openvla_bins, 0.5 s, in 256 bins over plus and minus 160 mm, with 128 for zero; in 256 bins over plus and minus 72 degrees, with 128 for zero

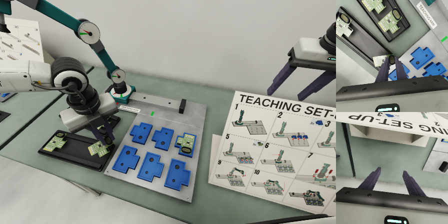R 373 -60 456, 6 50 86, -96 -21 19, 78. L -210 92 502, -2 65 76, 79 -45 40, 20. Base. Head -7 49. Camera 503, 0 -66 -75

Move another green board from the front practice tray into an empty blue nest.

128 128 128 128 128 128 154 166 128 128 129 169 177 0 128 128 128 128 128
